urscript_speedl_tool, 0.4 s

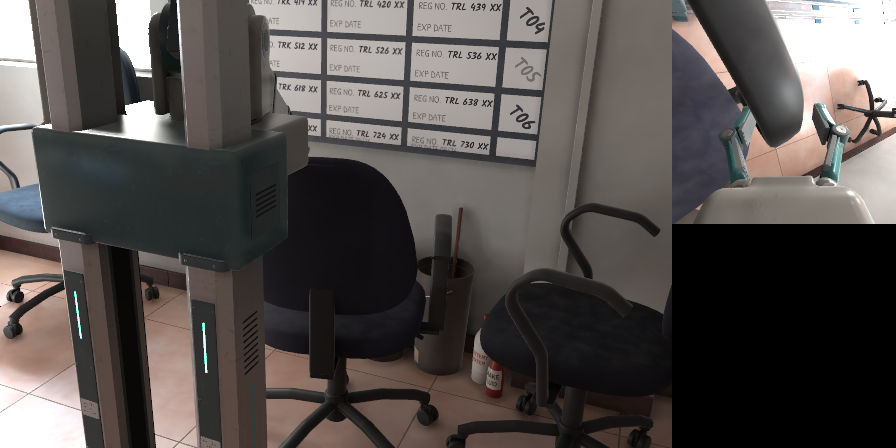R -242 646 1848, -56 79 -24, -75 -38 54, 72. Base. Camera 1282, 0 34 94, 100 -1 0

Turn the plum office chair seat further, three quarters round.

speedl(in_tool([-0.012, -0.036, -0.151, -0.33, -0.30, 0.31]), a=5)
rq_move(0)
set_base([0.000, 0.000, 0.000])
